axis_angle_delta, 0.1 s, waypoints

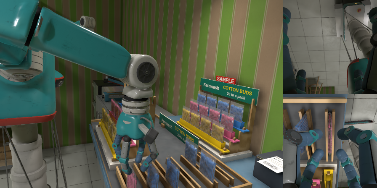R 273 -571 123, 0 1 -100, -64 77 0, 34, tips 0 -24 123, 24 0 123, 0 23 123, -23 0 123. L 332 269 322, 0 0 -100, 62 -78 0, 126, tips 0 73 123, 73 0 123, 0 -73 123, -73 0 123. Base. Camera 108 -936 372, 43 88 -21, 90 -43 3

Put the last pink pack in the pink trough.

right position: 0.0 0.3 -0.4; gripper: 2.7; thumb: 0.0 0.6 0.0; index: -0.6 0.0 0.0; middle: 0.0 -0.4 0.1; ring: 0.5 0.0 0.0
left rotation: 0.36 0.08 -0.93 0.5
base: -0.1 0.0 0.0
